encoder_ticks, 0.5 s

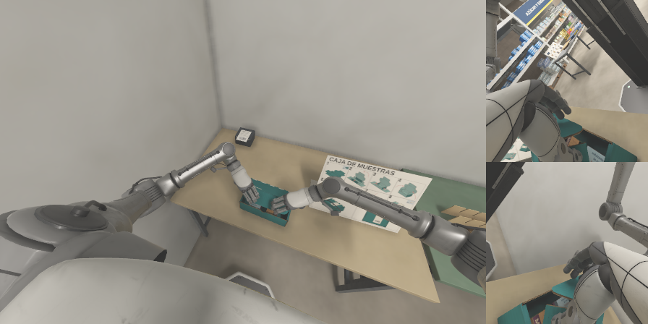R joints 47 44 -71 103 106 -46 -83, 481 -42 928, 6 31 -95, -54 81 23, 71, tips 12 8 134, 25 94 135, 7 95 135, -12 95 131. L joints 25 33 -31 97 93 -88 -94, 492 132 929, 2 -32 -95, 65 73 -23, 60, tips 12 -11 134, 24 -88 136, 7 -87 135, -11 -86 132. Torso joints 918. Base. Camera 129 26 1613, 61 22 -76, 33 -94 0
2579,2547,1238,3217,3252,1520,1108,71,12,8,134,25,94,135,7,95,135,-12,95,131,2331,2429,1692,3150,3102,1044,981,60,12,-11,134,24,-88,136,7,-87,135,-11,-86,132,918,0,0,2048

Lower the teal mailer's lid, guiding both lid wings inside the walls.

2593,2503,1182,3171,3217,1482,1072,69,12,9,134,25,95,135,6,95,135,-12,95,131,2341,2413,1626,3115,3046,1026,923,58,12,-14,134,24,-87,136,7,-87,135,-11,-86,132,918,0,0,2048
